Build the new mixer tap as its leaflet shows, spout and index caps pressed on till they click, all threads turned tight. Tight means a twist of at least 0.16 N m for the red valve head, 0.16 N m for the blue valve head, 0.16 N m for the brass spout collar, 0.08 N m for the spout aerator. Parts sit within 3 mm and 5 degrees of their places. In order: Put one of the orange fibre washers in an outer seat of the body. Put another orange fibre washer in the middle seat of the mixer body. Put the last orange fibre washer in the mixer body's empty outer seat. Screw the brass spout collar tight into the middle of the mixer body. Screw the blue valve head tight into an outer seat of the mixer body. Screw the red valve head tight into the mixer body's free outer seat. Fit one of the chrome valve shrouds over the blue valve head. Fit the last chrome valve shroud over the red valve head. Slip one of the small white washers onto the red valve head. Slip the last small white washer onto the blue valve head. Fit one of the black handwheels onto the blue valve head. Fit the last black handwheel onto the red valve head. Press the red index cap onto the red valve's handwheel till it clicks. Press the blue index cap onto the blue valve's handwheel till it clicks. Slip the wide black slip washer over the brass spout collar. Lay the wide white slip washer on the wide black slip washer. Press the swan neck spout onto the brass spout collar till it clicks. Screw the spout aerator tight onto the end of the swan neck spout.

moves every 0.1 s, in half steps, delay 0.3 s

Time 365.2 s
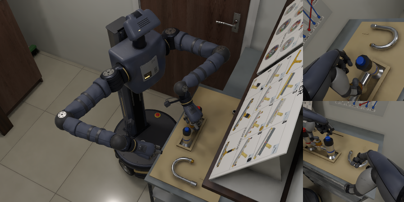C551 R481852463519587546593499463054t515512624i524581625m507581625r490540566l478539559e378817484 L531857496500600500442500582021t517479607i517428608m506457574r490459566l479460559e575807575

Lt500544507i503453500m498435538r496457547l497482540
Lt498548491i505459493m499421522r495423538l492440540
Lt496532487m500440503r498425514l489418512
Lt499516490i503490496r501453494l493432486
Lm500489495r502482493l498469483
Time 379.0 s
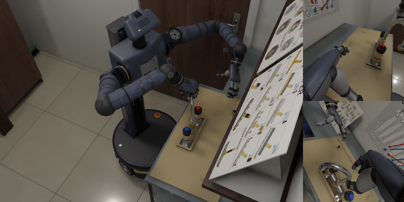C551 R531817517501600498600499507020t515522624i515571625m506543574r490540566l479539560e438779476 L580850559446583485474500596096t515534609i521373609m504372611r487372607l471380589e583828666

hold
hold
hold
hold
Lt500498502i498503503m500508503r500502501
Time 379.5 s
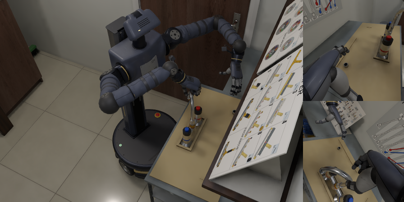C551 R533817518501600496600499508020t515522624i515571625m506543574r490540566l479539560e439779477 L583851561452587486473500596096t515534609i521373609m504372611r487372607l471380589e582827667

L500498500501500499500t501492507i497509508m500538505r499519507l500505505
Lt501485511i495516512m501571488r500566500l503539517
L499500499t501482511i495518511m502570469r502579475l507573501
Lt500485508i497514507m502546463r503562456l508573468
L500500500r503527462l505543455
Lm501504490
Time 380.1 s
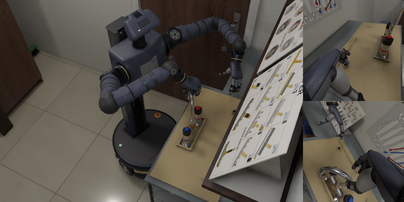C551 R533817518501600496600499508020t515522624i515571625m506543574r490540566l479539560e439779477 L583851561452587487473500596093t516521619i517387621m505439603r487433608l473418606e582827667

Lm500502494r500501494l500500489
Lr500501495l501500496
Lm500501497r500500498
Lr500500498
Lr500500498
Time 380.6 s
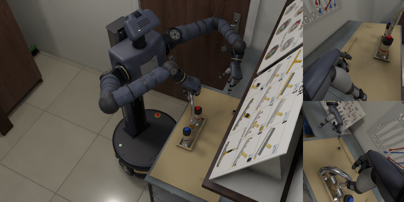C551 R533817518501600496600499508020t515522624i515571625m506543574r490540566l479539560e439779477 L583851561452587487473500596072t515512623i515394623m506456576r490459569l478461561e582827667

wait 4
R498512506497500500500 Lt500491501i500511502
R498524509494500500500e502494504 Lt500484501i500518502
R499528507 Lt500485501i500517501
R500522503t500505500i500497500 Lt500487500i500512500
R500520500t500506500i500496500 Lt500487500i500512500
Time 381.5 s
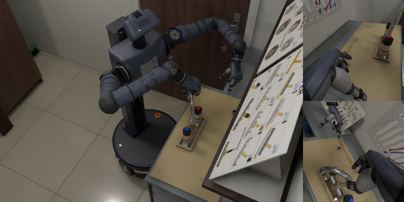C551 R533820519501600494600500508020t515522624i515571625m506543574r490540566l479539560e440778477 L583851561452587487473500596059t516504624i515404625m506456575r490460566l479461559e582827667

R500514500t500506500 Lt500486500i500513500
Rt500505500i500496500 Lt500487500i500512500
Rt500504500i500496500 Lt500498500i500502500
R500500500t500504500i500496500 Lt500493499i500507499m500500498r500500498l500499499
Rt500504500i500496500 Lt500498500i500502500m500500499r501500500l500499500
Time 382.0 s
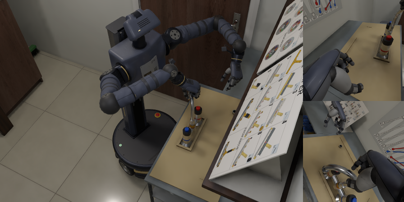C551 R533824519501600494600500508012t515528624i515567625m506543574r490540566l479539560e440779477 L583851561452587487473500596028t515483624i515425625m506456575r490460566l479461559e582827667

Rt500504500i500496500 Lr500500501
Rt500504500i500496500 L496500499499498501500t500497500i500504500r500500501
Rt500503499i500497499 L480496490496496507500t500490498i501511498m500500498r499500498l500500498
R497500500500498500500t500509497i501491497m500500498r500500498l500500498 L460492478492494515500t499500500i500499500m500500501r500500499l500501500
R491500495503484500500t501515494i502485494m500500497r500500497l500500497 L438488464490492523500r500500501
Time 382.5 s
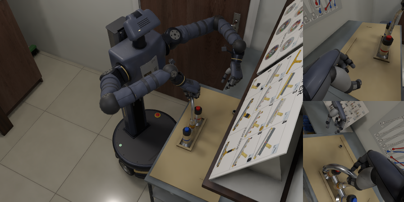C551 R533824519501600494600500508006t515532625i515563626m506543574r490540566l479539560e440780476 L583851561452587487473500596022t515479624i515428625m506457573r490460566l479460559e582827667

R485498490506466500500t502517494i503484494m500500497l501500497 L421486454488490529500t500505501i499493501r500500501
R482496484506452502500m500500497r500500497l501500497 L409484446485490532500e508508485
R481496483506442502500m500500497r500500497 L404482445484488534500e509512481
R481496483506436502500i502485495m500500497l500500498 L406480446484488534500
R480496480503432503500m500500497r500500497l500500498 L405484448485488535500
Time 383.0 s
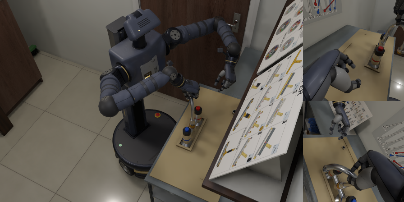C551 R531824518501600496597500525004t516534624i516561625m506543571r490540564l479539557e437786473 L567848552438575476466503594021t515478624i515428625m506457574r490460566l479461559e583829665

R482498481501432501500e519534490 L403484447484486536500
R483498483500436500500m500500497r500501497l500501498 L403484447484486536500
R486498485500448500500 L402484448485488535500
R491500489500460500500m500500497r500501498l500501498 L405484448484490534500
R495500493500476500500 L416486453486490531500
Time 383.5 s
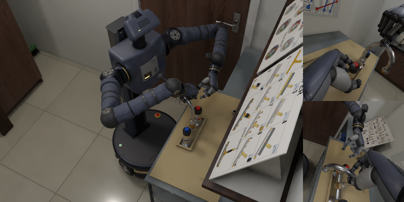C551 R525823513500600500561500579004t516534624i515561625m506544567r490540559l479540554e441797469 L537841535421544457453503588021t515478624i515428625m506457574r490460566l478461559e587837653

Rm500501498r500501498l500501498 L429488459489490525500
L444494467492492515500
L457502473
Rm500501499r499502499l500501500 L469506481
L478506486
